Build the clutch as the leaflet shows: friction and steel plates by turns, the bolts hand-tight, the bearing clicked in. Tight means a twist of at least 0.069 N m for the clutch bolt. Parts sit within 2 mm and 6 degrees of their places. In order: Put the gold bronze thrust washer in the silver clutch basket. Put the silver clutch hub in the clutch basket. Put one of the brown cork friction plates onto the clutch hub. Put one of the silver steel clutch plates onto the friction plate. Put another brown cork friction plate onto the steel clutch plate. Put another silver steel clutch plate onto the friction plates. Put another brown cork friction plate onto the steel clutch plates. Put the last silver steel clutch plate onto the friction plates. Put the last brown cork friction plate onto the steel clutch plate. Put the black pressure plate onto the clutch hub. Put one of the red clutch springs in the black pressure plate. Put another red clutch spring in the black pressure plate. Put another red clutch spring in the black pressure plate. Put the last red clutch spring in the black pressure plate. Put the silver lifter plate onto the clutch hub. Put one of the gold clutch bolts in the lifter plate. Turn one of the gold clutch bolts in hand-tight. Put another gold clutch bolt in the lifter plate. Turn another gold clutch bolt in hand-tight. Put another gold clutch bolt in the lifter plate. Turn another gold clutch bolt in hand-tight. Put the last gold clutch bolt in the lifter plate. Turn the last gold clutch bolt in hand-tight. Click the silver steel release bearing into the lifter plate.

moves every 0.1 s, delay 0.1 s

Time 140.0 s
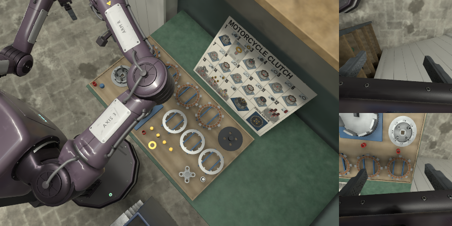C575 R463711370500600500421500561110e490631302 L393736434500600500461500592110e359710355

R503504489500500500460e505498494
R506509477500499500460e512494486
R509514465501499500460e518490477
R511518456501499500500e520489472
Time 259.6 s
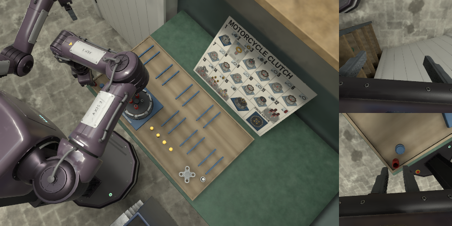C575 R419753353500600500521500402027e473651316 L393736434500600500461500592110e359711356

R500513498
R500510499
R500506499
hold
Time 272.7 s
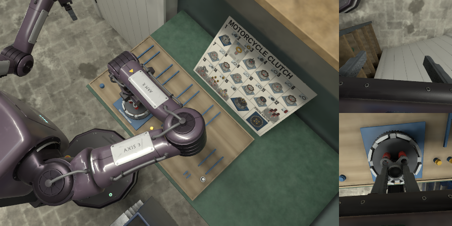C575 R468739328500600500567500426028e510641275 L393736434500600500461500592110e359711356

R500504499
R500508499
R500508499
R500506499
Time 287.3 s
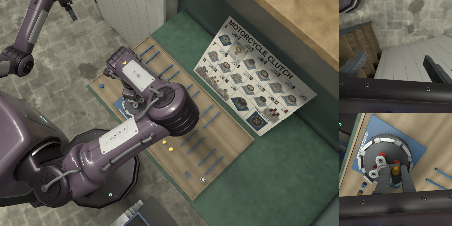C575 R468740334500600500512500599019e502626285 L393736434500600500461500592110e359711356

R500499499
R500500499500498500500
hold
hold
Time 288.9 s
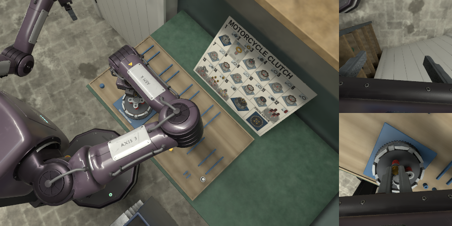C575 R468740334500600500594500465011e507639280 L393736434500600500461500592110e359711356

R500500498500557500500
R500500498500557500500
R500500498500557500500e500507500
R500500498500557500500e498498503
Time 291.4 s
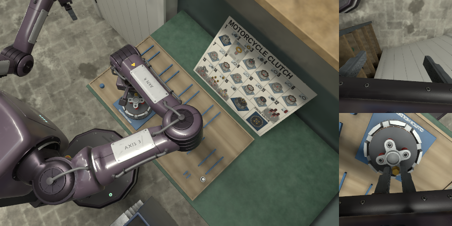C575 R468740334500600500400500509019e509645279 L393736434500600500461500592110e359710355

R500499500501443500500
R499499499501443500500
R499499498500443499500e496489506
R500499498500443499500
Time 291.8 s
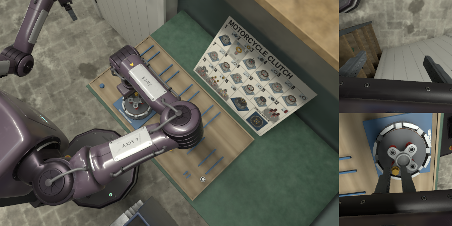C575 R468740334500600500429500429019e508641280 L393736434500600500461500592110e359711355

R500499499500444500500
R499499499500443500500e495489506
R500499499500443500500
R500499499500443500500e494488506
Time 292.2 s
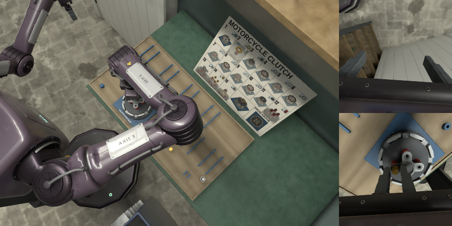C575 R468740334500600500509500400019e506635282 L393736434500600500461500592110e359711356

R500500499500443500500
R500499499501443500500e494485504
R499499499500443500500
R500499499500443500500
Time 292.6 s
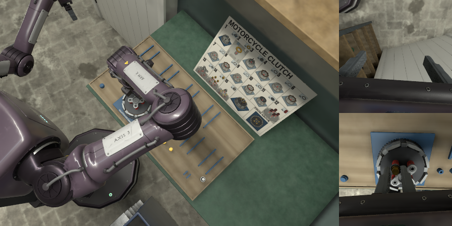C575 R468740334500600500582500443019e504629284 L393736434500600500461500592110e359711356

R500499499500443500500e498497502
R500499498500443500500
R500500498500444500500e501502500
R500499499500443500500
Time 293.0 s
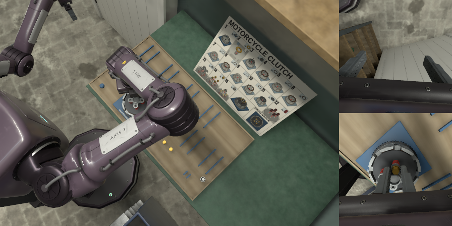C575 R468740334500600500597500526019e502626285 L393736434500600500461500592110e359711356

R500499499500443500500e501503500
R499499499500443500500
R500500499500443500500e501503500
R500500499500447500481
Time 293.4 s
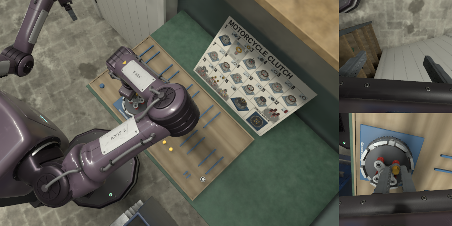C575 R468740334500600500532500595019e502626285 L393736434500600500461500592110e359711356

R500500498500468500500
R499499499500489500500
hold
hold
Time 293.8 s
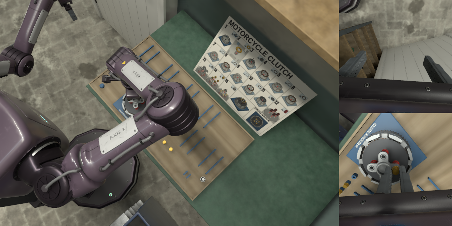C575 R468740334500600500493500600012e502625285 L393736434500600500461500592110e359711356

hold
R500499498500504500500
R500499498500524500500
R500499499500546500500
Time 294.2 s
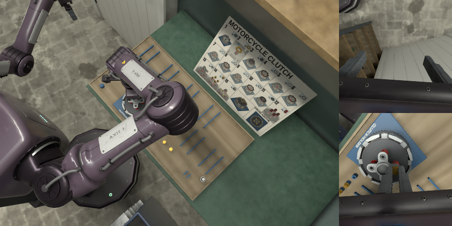C575 R468740334500600500500500600011e502627285 L393736434500600500461500592110e359711356

R500499499500555500500
R500499499501557500500
R500499498501557500500
R500499498500557500500e504511497
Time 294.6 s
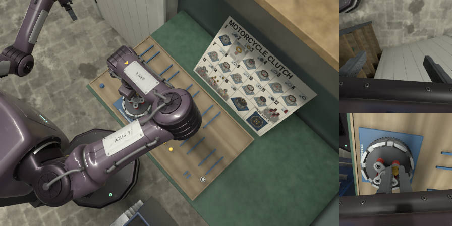C575 R468740334500600500566500575011e505632283 L393736434500600500461500592110e359711356

R500499499500557500500
R500499499500557500500
R500499498500557500500
R500499498500557500500e501510500
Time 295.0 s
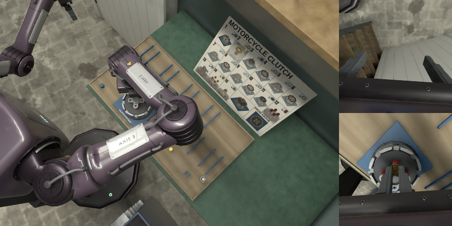C575 R468740334500600500600500497011e507637281 L393736434500600500461500592110e359711356

R500499499500557500500
R499499499500557500500
R499499499500557500500
R500499499500557500500e501509499
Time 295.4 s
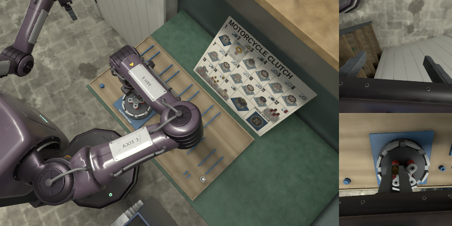C575 R468740334500600500553500415011e508643279 L393736434500600500461500592110e359711356

R500499499500557500500e498500503
R499499498500557500500e499497502
R499499498500557500500
R500499499500557500500e499499502
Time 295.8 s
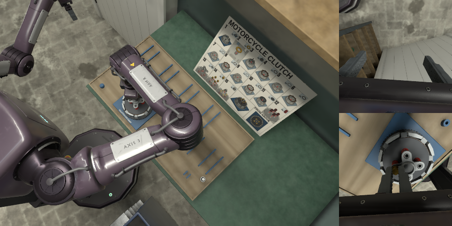C575 R468740334500600500469500405011e509644279 L393736434500600500461500592110e359711356

R500499499500557500500
R499499499500557500500e500502501
R499499499500557500500e500497501
R499499499500557501500e500499500
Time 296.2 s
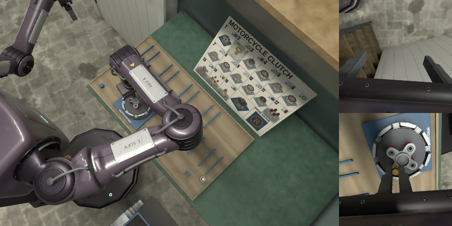C575 R468740334500600500407500462011e508644279 L393736434500600500461500592110e359712356

R499499499500557500500 Le502497502
R499499499500553500515
R500499499500533500508
R500499498
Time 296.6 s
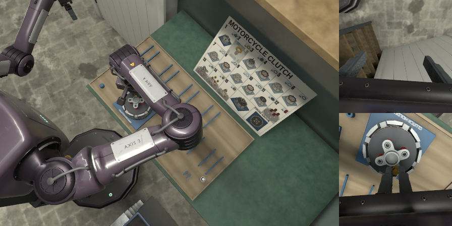C575 R468740335500600500408500540011e509646279 L393736434500600500461500592110e359711356

hold
R500499498500500500500
hold
hold
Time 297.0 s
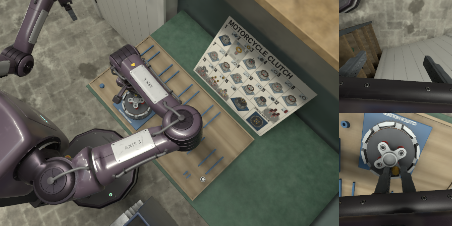C575 R468740334500600500410500544019e509646279 L393736434500600500461500592110e359711356

hold
R499499499500476500500
R499499499500452500500
R500500499500443500500e498489504
R500500499500443500500
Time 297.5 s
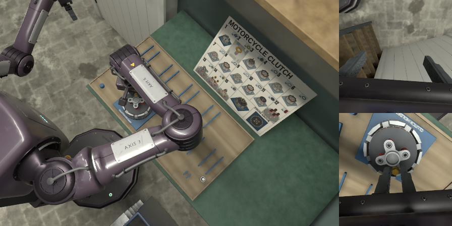C575 R468740334500600500400500498019e508643279 L393736434500600500461500592110e359711356

R500499499500443500500
R500499498500443500500e497490504
R500499499500443500500
R500499499500443500500
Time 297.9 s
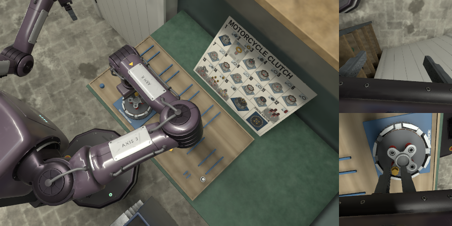C575 R468740334500600500429500429019e508640280 L393736434500600500461500592110e359711355

R499499499500443500500e497488503
R499500499500443500500
R500499499500443500500e495487505
R500499499500443500500
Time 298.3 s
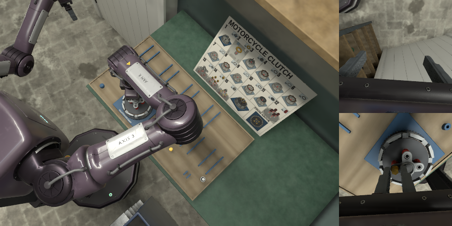C575 R468740334500600500509500400019e506635282 L393736434500600500461500592110e359712356

R500499499501443500500
R500499498500443500500e494487505
R500499498500443500500
R499500499500443500500
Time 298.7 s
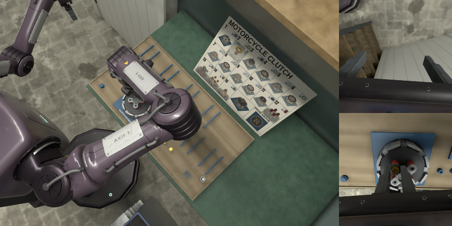C575 R468740334500600500582500443019e504629284 L393736434500600500461500592110e359711356

R499500499500443500500e498496502
R500499499500443500500e499498501
R500499499500443500500e501502500
R500499499500443500500
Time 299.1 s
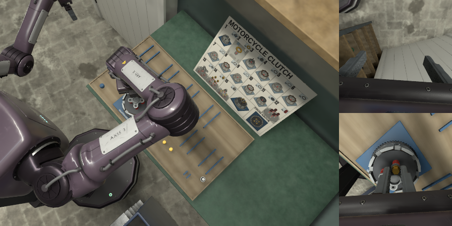C575 R468740334500600500593500536019e502626285 L393736434500600500461500592110e359711356

R500500499500443500500e500501501
R500499499500443500500
R500499498500443500500e501503500
R500499499500447500481
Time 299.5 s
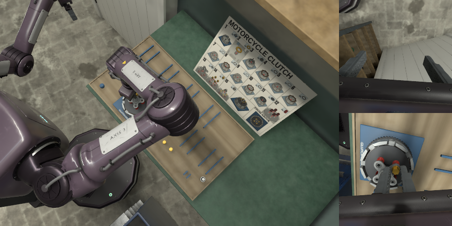C575 R468740334500600500542500591019e502626285 L393736434500600500461500592110e359711356

R500500498500468500500
R500499499500489500500
hold
hold
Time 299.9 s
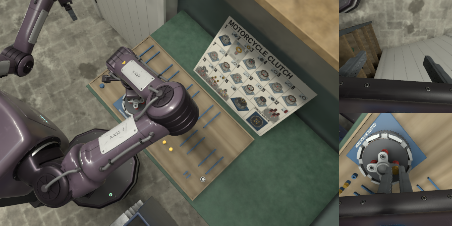C575 R468740334500600500493500600011e502625285 L393736434500600500461500592110e359711356

hold
R500499498500504500500
R500499498500524500500
R500499499500546500500
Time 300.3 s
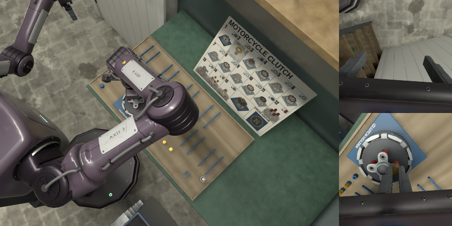C575 R468740334500600500500500600011e502625285 L393736434500600500461500592110e359711356

R500500499500556500500
R500500498500557500500
R500499498501557500500e505512496
R500499498501557500500
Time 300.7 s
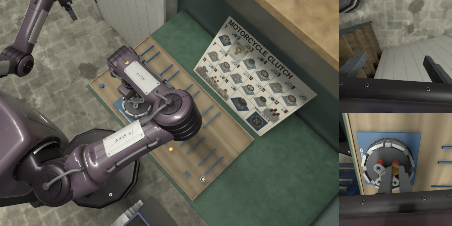C575 R468740335500600500574500567011e505631283 L393736434500600500461500592110e359711356

R500500498500557500500
R500500499500556500500
R499500499500557500500e503511498
R499500498500557500500
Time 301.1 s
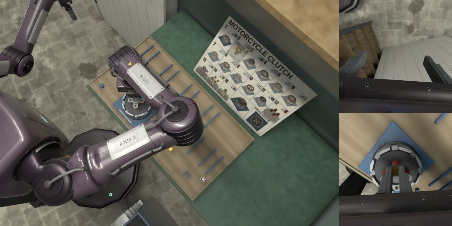C575 R468740335500600500599500486011e507637281 L393736434500600500461500592110e359711356

R499499498500557500500
R500500498500557500500e502510498
R500500499500557500500
R499499498500557500500
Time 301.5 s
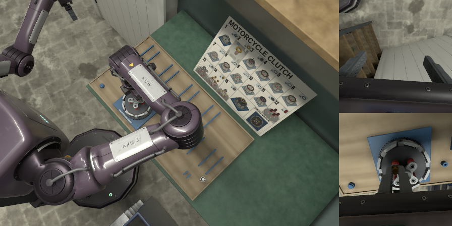C575 R468740334500600500553500415011e508642279 L393736434500600500461500592110e359712356

R499499498500557501500e500503500
R500500499500557501500e499497502
R500500499500557500500
R499499499500557500500e499500502
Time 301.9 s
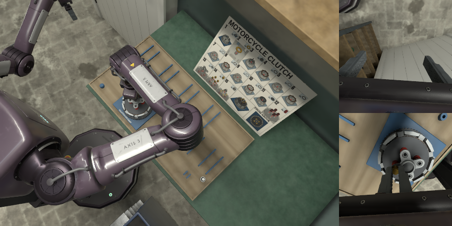C575 R468740334500600500470500405011e508643279 L393736434500600500461500592110e359712356

R500499499500557500500e500498501
R500499499500557500500
R500499499500557500500e499500502
R500499499500557500500e500496501
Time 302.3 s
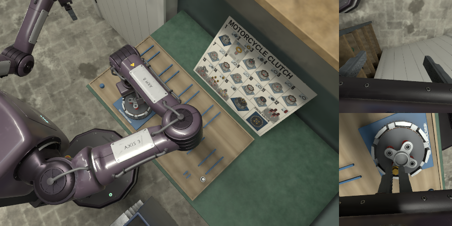C575 R468740334500600500407500462011e509645279 L393736434500600500461500592110e359712356

R500499499500557500500
R499499499500553500515
R499499499500533500508
hold
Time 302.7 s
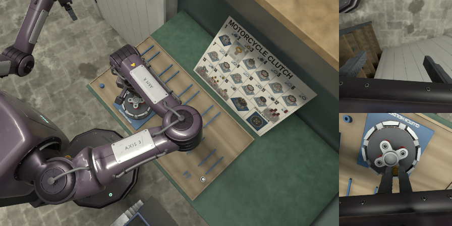C575 R468740334500600500408500540011e509646279 L393736434500600500461500592110e359712356

hold
R500500498500500500500
R500500498
Re501498501
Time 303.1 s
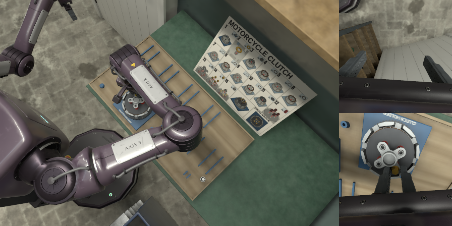C575 R468740334500600500410500544019e509647278 L393736434500600500461500592110e359712356

hold
hold
hold
hold
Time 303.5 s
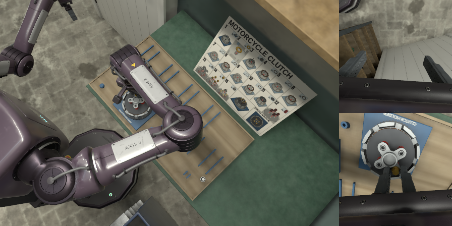C575 R468740334500600500410500544019e509646279 L393736434500600500461500592110e359711356

R500499499501477500500
R500499499501453500500e497491504
R499499499500446500500
R500499499500446500500
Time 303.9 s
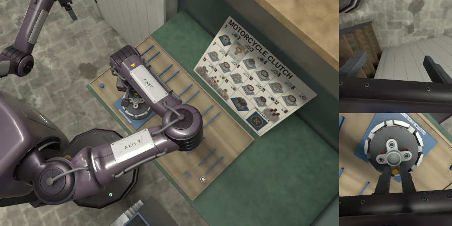C575 R468740334500600500401500490019e508643279 L393736434500600500461500592110e359711356

R500499499500445500500e498490503
R500499499500445500500
R499499499500445499500e497489505
R500499499500445499500
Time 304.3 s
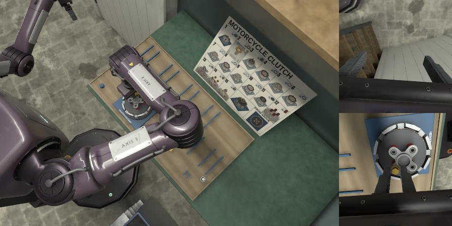C575 R468740334500600500433500426019e508640280 L393736434500600500461500592110e359712356

R500499499500446500500e496488505
R500500499500446500500
R500500499500445500500
R499499498500445500500e495488505
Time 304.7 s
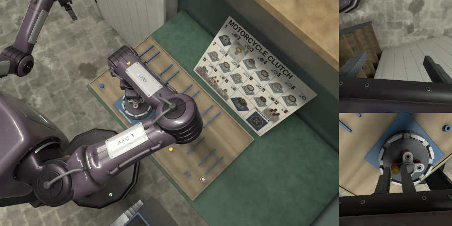C575 R468740335500600500521500402019e506634282 L393736434500600500461500592110e359711356

R499499498500445500500
R500499499500446500500
R500499499500446500500e494487505
R500499499500445500500
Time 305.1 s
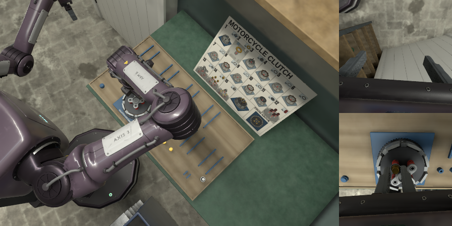C575 R468740334500600500581499441019e504630284 L393736434500600500461500592110e359711356

R500499499500445500500e496493503
R500500498500446500500
R500500499500446500500e501502500
R500499499500449500481
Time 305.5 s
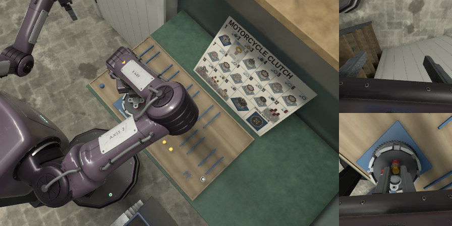C575 R468740334501600500595499531019e502626285 L393736434500600500461500592110e359711356

R500499499500468501500e501503500
hold
hold
hold
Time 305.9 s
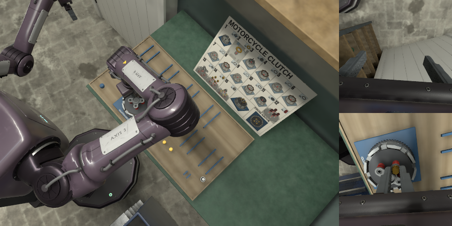C575 R468740335500600500583500556011e503627285 L393736434500600500461500592110e359711356

hold
R500500498500504500500
R500500498500523500500
R500500498500544500500
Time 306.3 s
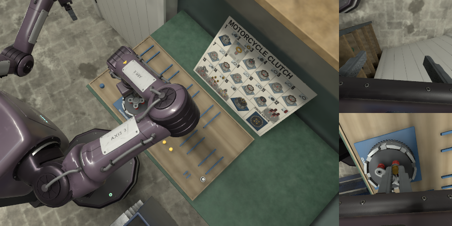C575 R468740335500600500587500550011e503627284 L393736434500600500461500592110e359711356

R500500498500553500500e504512498
R499500498500554500500
R499500498500555499500
R499500498500555500500
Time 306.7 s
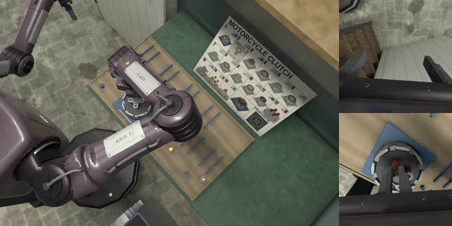C575 R468740334500600500596500473011e505632282 L393736434500600500461500592110e359711356

R500500498500554500500e504511497
R500500498500554500500
R500500498500555500500
R499500499500555500500e503511498
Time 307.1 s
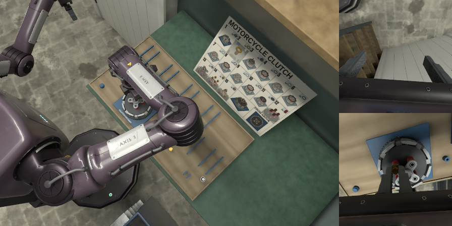C575 R468740334500600501535500406011e507639280 L393736434500600500461500592110e359711356

R499500499500555501500
R499500499500555501500
R500500498500554500500e500509501
R500500498500554500500
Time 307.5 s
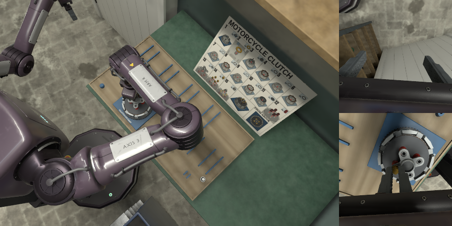C575 R468740334500600500463500407011e508642279 L393736434500600500461500592110e359712356

R499500499500555501500e500503501 Le502498501
R499500499500555501500e499498502
R499500499500554500500
R499500499500555500500e499502501 Le502499502
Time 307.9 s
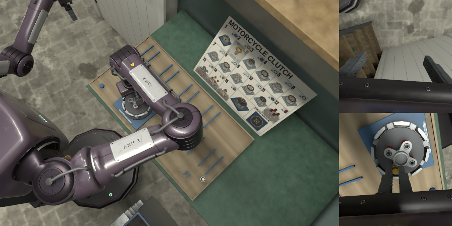C575 R468740334501600500403501475011e508644279 L393736434500600500461500592110e359710355

R500500499500555501500e499499501
R500500499500551501500
R499500498500532500500
R499500498500512500500
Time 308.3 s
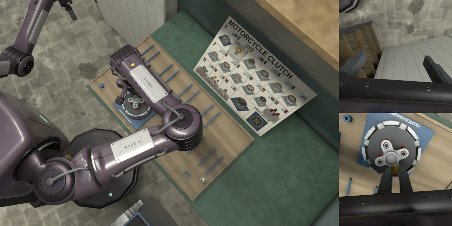C575 R469740334500600500408500539012e509644279 L393736434500600500461500592110e359711356

hold
hold
R499500499500500500514
R499500499500500500507
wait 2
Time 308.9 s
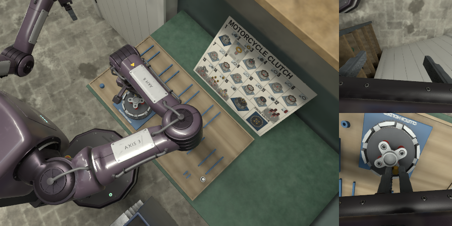C575 R468740334501600500410501543012e509645279 L393736434500600500461500592110e359711356

hold
hold
R500498499
R501491497500496500500
